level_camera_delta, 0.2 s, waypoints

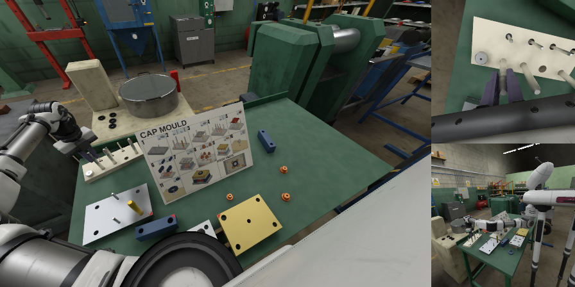R -508 503 392, 0 100 0, 46 0 89, 13. Base. Head -26 47. Camera 607, 0 73 68, 100 0 0

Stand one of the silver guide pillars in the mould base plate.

R504477497500500500487
